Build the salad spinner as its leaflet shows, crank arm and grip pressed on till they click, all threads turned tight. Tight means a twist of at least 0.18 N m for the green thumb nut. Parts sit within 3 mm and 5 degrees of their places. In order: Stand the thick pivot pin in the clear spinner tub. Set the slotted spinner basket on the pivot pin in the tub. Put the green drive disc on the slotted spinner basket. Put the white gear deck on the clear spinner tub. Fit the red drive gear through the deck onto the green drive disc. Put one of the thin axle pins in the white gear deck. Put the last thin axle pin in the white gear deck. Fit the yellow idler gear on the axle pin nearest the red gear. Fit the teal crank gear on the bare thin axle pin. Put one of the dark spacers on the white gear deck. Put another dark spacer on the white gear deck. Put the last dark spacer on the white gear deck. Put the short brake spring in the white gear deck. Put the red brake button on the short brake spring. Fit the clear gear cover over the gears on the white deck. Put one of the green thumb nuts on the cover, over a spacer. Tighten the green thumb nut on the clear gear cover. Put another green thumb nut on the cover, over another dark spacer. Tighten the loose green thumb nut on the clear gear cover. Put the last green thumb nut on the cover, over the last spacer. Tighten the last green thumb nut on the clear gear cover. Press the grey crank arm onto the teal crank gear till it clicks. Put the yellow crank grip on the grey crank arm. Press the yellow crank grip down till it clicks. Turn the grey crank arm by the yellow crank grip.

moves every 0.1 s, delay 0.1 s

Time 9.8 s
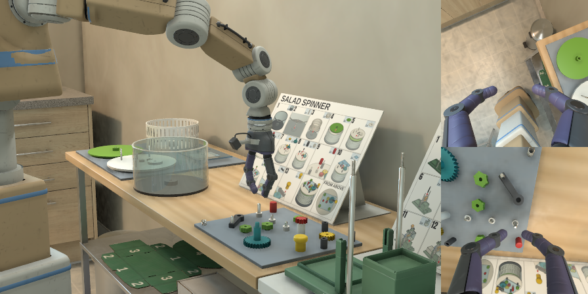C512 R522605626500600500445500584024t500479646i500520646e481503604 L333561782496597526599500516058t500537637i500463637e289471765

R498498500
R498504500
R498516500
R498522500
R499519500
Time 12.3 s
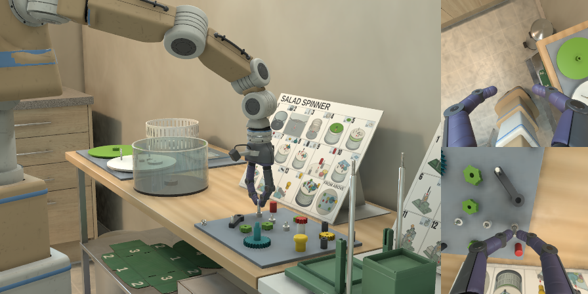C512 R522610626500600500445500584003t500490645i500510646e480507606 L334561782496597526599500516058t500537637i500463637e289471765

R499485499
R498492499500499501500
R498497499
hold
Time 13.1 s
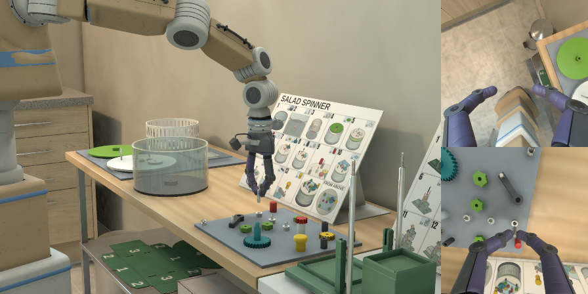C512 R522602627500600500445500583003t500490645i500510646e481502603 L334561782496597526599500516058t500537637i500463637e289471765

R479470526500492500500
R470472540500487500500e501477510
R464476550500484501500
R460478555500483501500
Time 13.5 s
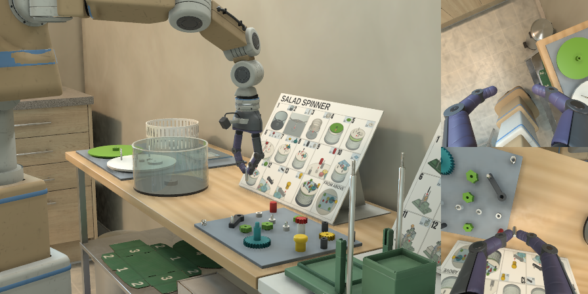C512 R511592642500600500431500573003t500490645i500510646e482493606 L334561782496597526599500516058t500537637i500463637e289471765

R460478555500483501500
R460478554500482501500
R459480553500483502500
R457481553500483502500
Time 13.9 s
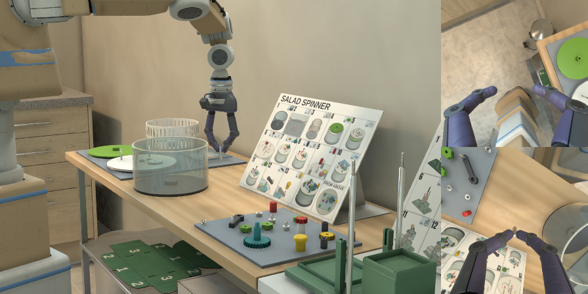C512 R495583666499600499415499553003t500490645i500510646e479488620 L333561782496597526599500516058t500537637i500463637e289471765

R456482551500483501500
R455484549500483501500e476490547
R453485548500483501500
R454487545500483501500
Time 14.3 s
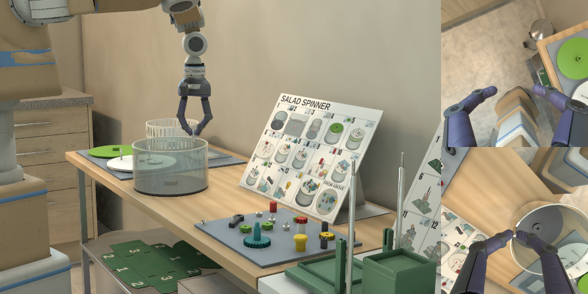C512 R478577685498600499406498533003t500490645i500510646e473485634 L333562782496597526599500516058t500537637i500463637e289471765

R458491540501484501500
R472502527501490501500
R485511514501495501500
R495510503
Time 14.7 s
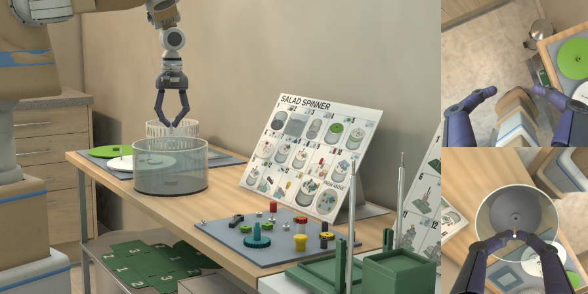C512 R463577700497600498401497515003t500490645i500510646e460486651 L333562783496597526599500516058t500537637i500463637e289471765

hold
hold
R499499498
hold
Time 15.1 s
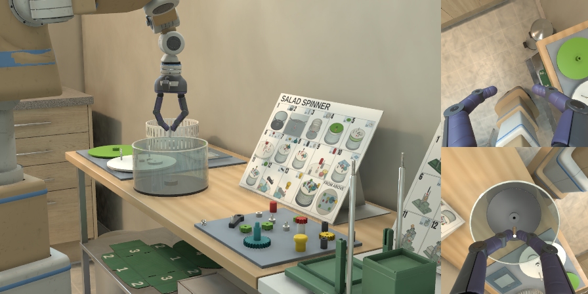C512 R463578701497600499401497515003t500490645i500510646e460487651 L333561782496597526599500516058t500537637i500463637e289471765

hold
R500499496
hold
hold
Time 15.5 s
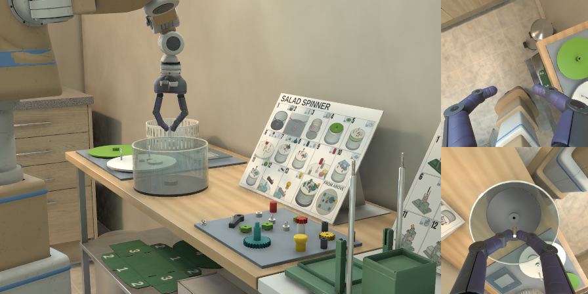C512 R463578700497600499401497515003t500490645i500510646e460487651 L333562782496597526599500516058t500537637i500463637e289471765

R500499497
hold
hold
R499507506500500497500
R498517513500500495500
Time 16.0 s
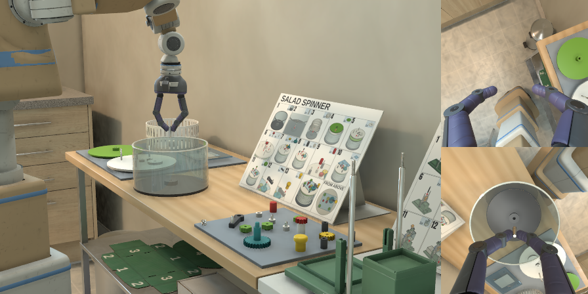C512 R463580701498600499401498515003t500490645i500510646e459488652 L333561782496597526599500516058t500537637i500463637e289471765

R498525511500500496500
R499530503
R500532498
R501533497
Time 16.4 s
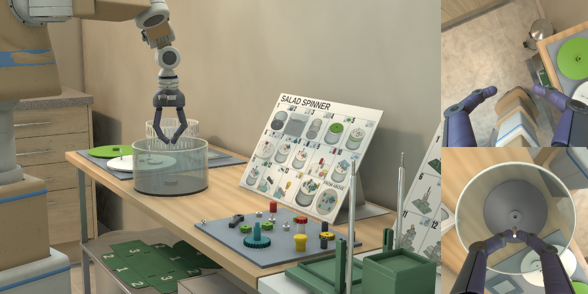C512 R463592705501600498401501515003t500490645i500510646e453497657 L333562783496597526599500516058t500537637i500463637e289471765

R500532498
R499532498
R499529498
R499525498
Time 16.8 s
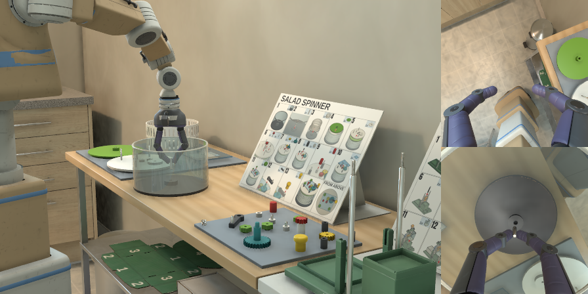C512 R463606704501600498401501515003t500490645i500510646e446509660 L333562782496597526599500516058t500537637i500463637e289471765

R499514498
hold
hold
hold
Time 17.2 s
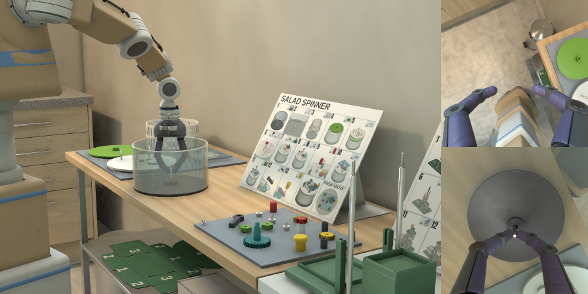C512 R463610705501600499401502514003t500490645i500510646e442513660 L333561782496597526599500516058t500537637i500463637e289471765

hold
hold
R499497496
hold
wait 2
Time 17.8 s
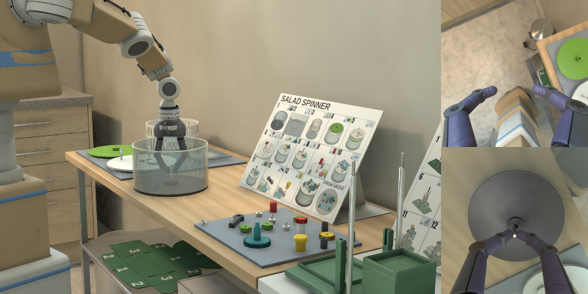C512 R463610705502600499401502514003t500490645i500510646e443512660 L333561782496597526599500516058t500537637i500463637e289471765

R499498496501500501500
R499499496501500502500
R499501496
R498504497
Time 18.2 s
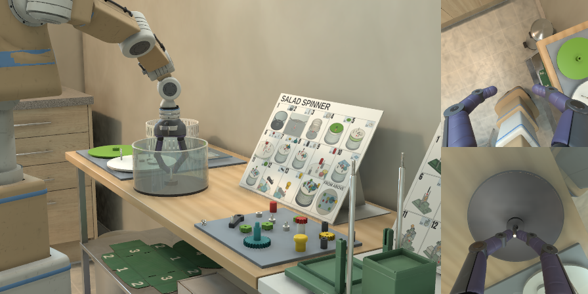C512 R463611704500600499401500515003t500490645i500510646e444513660 L333561782496597526599500516058t500537637i500463637e289471765

R499506497
R499507497t500507497i500491497
hold
R499500496
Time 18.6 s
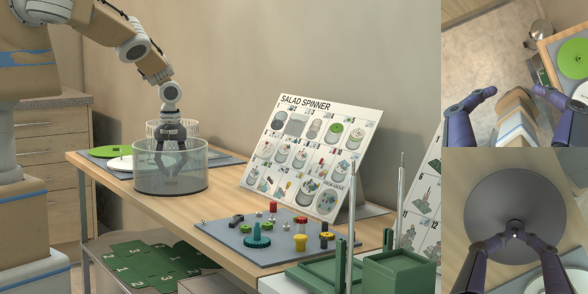C512 R463614704500600499401500514003t500490645i500510646e440516660 L333562782496597526599500516058t500537637i500463637e289471765

hold
hold
Rt500505498i500493497
Rt500502499i500497499
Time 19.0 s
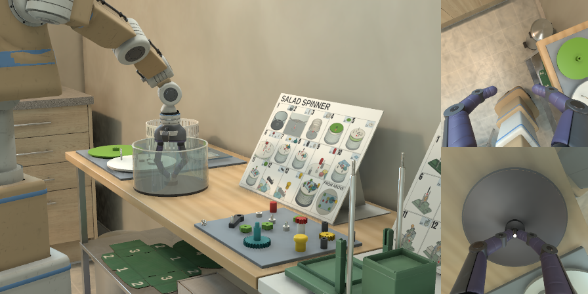C512 R463614704500600499401500514003t500490645i500510646e440516660 L333561782496597526599500516058t500537637i500463637e289471765

Rt500499500i500501500
Rt500497500i500503500
Rt500495500i500505500
R499498497t500491500i500508500
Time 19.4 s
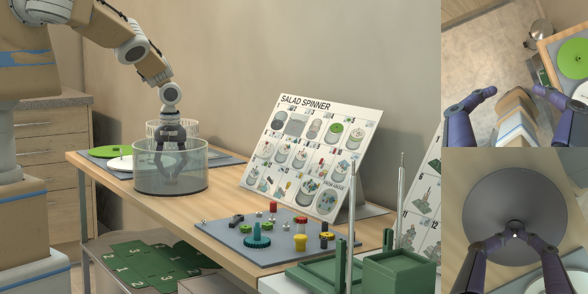C512 R463614704500600499401500514009t500487645i500513646e440516660 L333561782496597526599500516058t500537637i500463637e289471765

Rt500493500i500506500
hold
R499496497
R499487496
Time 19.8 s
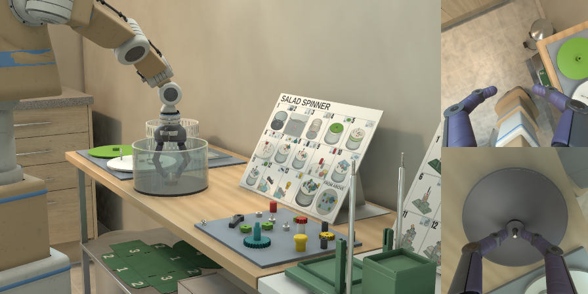C512 R463614704500600499401500514021t500481646i500519646e440516660 L333562782496597526599500516058t500537637i500463637e289471765

R499474496
R499457497
R499443497
R499436496500500501500e524452491
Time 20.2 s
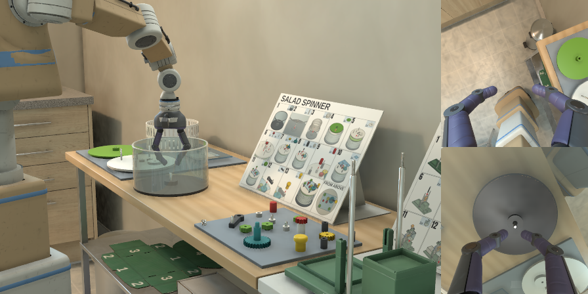C512 R463598705500600500401500514022t500481646i500519646e453502657 L333561782496597526599500516058t500537637i500463637e289471765

R498434496
R498431496
R499436497e499455497
R500448497
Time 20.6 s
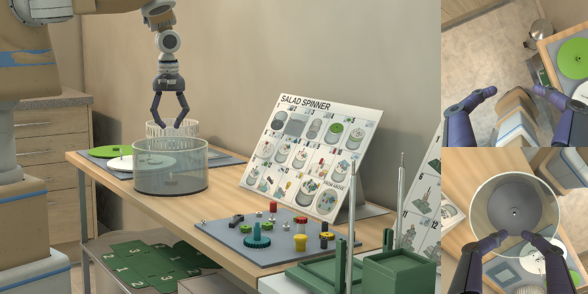C512 R463571704500600501401500514022t500481646i500519646e458482653 L333562782496597526599500516058t500537637i500463637e289471765

R499463497
R499481497
R499493497
hold
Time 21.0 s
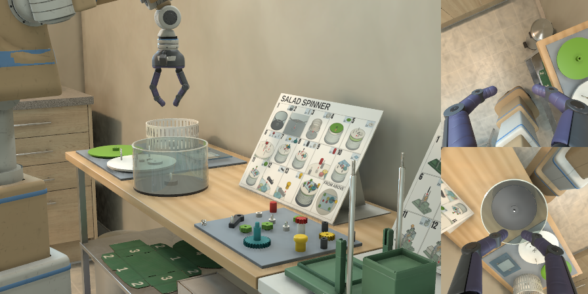C512 R462561704499600500401499515022t500481646i500519646e457476652 L333562782496597526599500516058t500537637i500463637e289471765

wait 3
R500500498
L500498497
hold
hold
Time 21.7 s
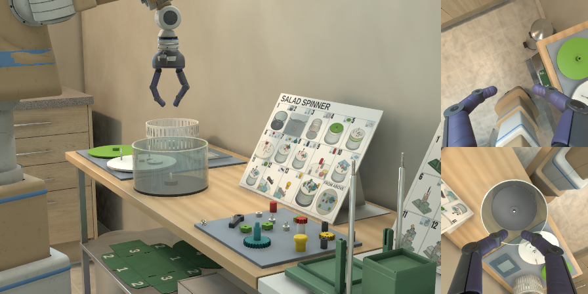C512 R463561704499600500401499515022t500481646i500519646e457476652 L333561782496597526599500516058t500537637i500463637e289471765

hold
L494505511502500500500
R500499498 L487512526504500501500e491520502
L481520540505500501500e484528501
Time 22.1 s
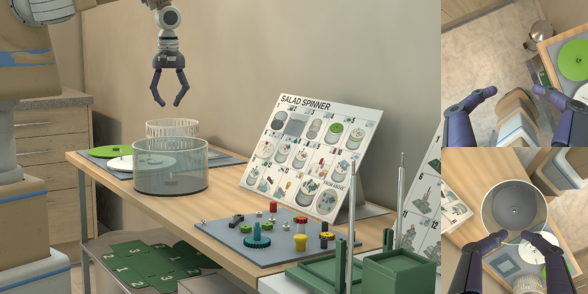C512 R463561704499600500401499515022t500481646i500519646e457476652 L331564787496596528599500516058t500537637i500463637e287474766

L476524549506500501500e485531500
L474525552508500501500e486532499
L472526553509499501500e490527499
L473526552509499501500e496522500
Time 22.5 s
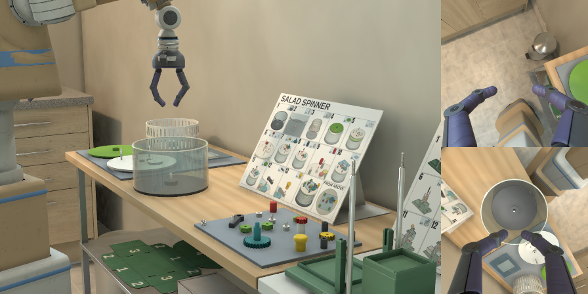C512 R463561704499600500401499515022t500481646i500519646e457476652 L321575809494593536599500517058t500537637i500463637e281486765

L473526553509500501500
L474525553508500501500
L475523552508500501500
L480518541507501501500
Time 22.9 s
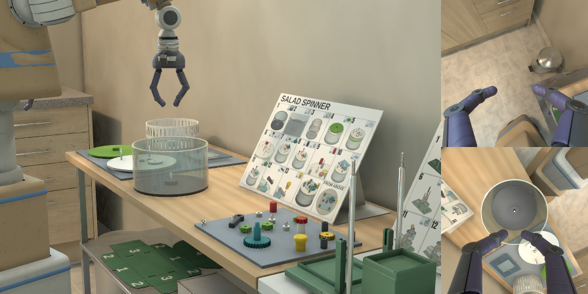C512 R463561704499600500401499515022t500481646i500519646e457476652 L310587832492589545598500517058t500537637i500463637e285493767

L486512528506501501500
R499499497 L493505513
L497501503
L499498499
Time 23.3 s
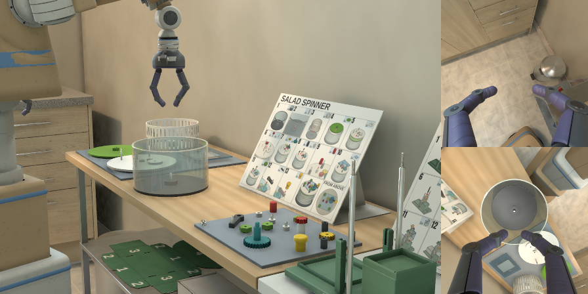C512 R463561704499600500401499515022t500481646i500519646e457476652 L306591841491587549599501517058t500537637i500463637e288496768

hold
hold
B500501495
B499504485
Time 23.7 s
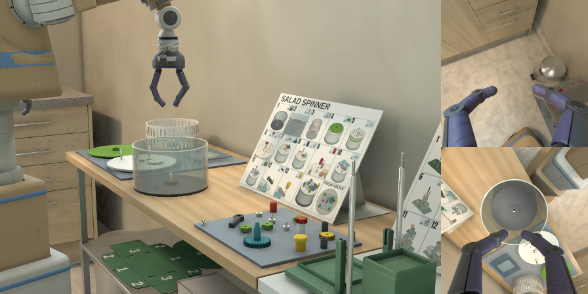C512 R463561704499600500401499515022t500481646i500519646e457476652 L307590841492587549599500516058t500537637i500463637e288496768

B498507473
B498509463
B498511453
B497514444
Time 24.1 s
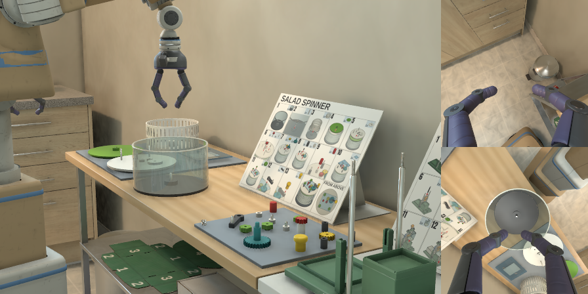C512 R465561695499600500403499525022t500481646i500519646e454476644 L324591847497587550600500506058t500537637i500463637e298496777

B496516435
B496517430
B496518425
B496519421
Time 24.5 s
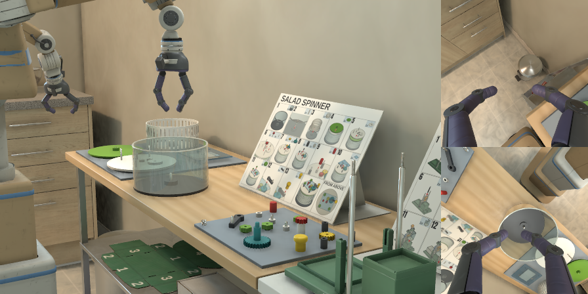C512 R467561676499600500410499544022t500481646i500519646e446476628 L360590854507587549599500485058t500537637i500463637e320496790

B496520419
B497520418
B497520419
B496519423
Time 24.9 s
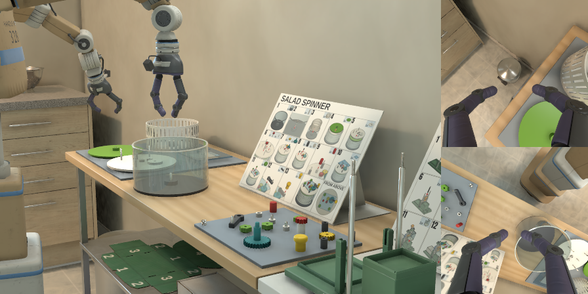C512 R464561654499600500423499564022t500481646i500519646e432476612 L402591852518587546593500463058t500537637i500463637e349496799

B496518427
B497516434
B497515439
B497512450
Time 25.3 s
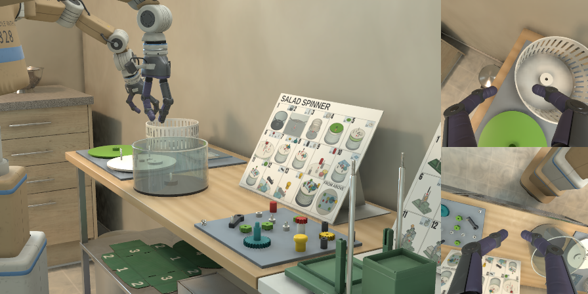C512 R458561637499600500437499578022t500481646i500519646e419476602 L436590843527587542584500445058t500537637i500463637e374496802

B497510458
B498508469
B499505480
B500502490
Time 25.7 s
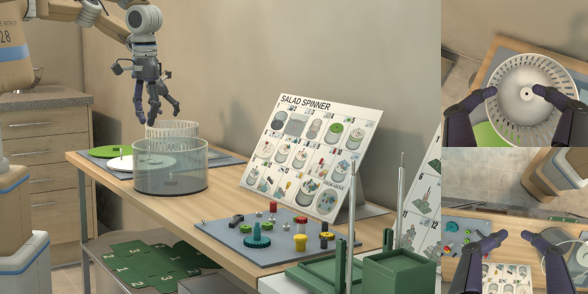C512 R454561629499600500446499584022t500481646i500519646e411476598 L453590836531587539578500437058t500537637i500463637e386496802

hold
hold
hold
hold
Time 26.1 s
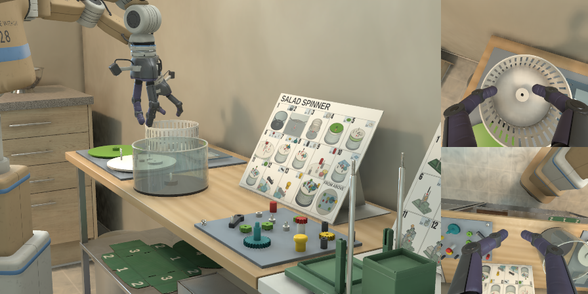C512 R454561628499600500446499584022t500481646i500519646e411476598 L453590836531587539577500437058t500537637i500463637e387496801

L502498488500502500500
L505498478500504499500e503503498
L505498482e503505498
L500498493500501500500
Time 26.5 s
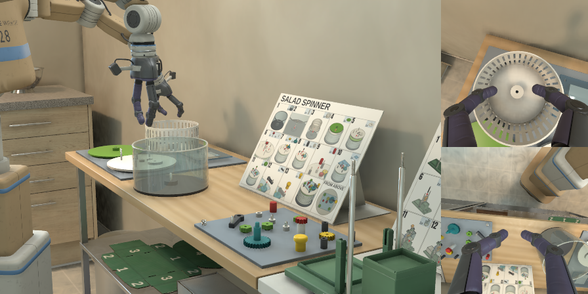C512 R454561628499600500446499584022t500481646i500519646e411476598 L455591830533586538575500434058t500537637i500463637e386497801

hold
hold
hold
hold
L499498498
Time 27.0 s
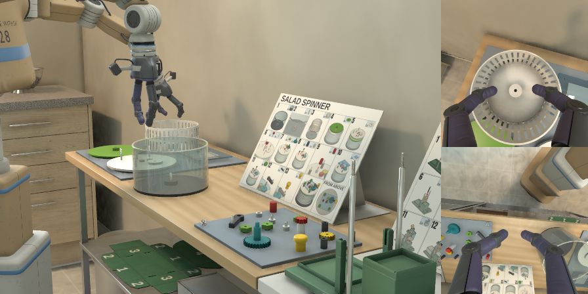C512 R454561628499600500446499584022t500481646i500519646e411476598 L455591830533587537575500434058t500537637i500463637e386497801

L500498498
hold
hold
hold
L498513498
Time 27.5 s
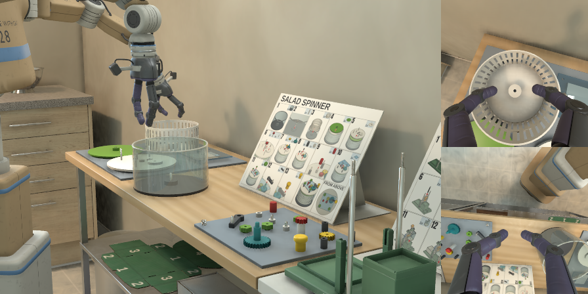C512 R454561628499600500446499584022t500481646i500519646e411476598 L456591830533587537575500434058t500537637i500463637e387497801

L498529498
L498539499
L498540499
L498540499
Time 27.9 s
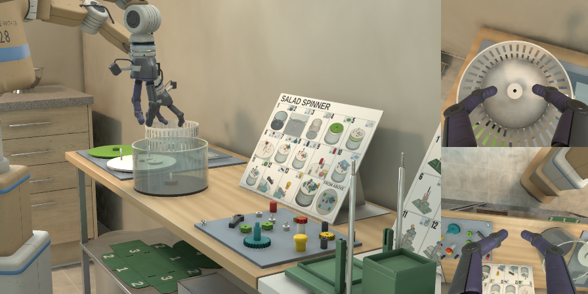C512 R454561628499600500446499584022t500481646i500519646e411476598 L456604830533587537575500434058t500537637i500463637e392506796

L498537499
L498529498
L498518498
L498507498
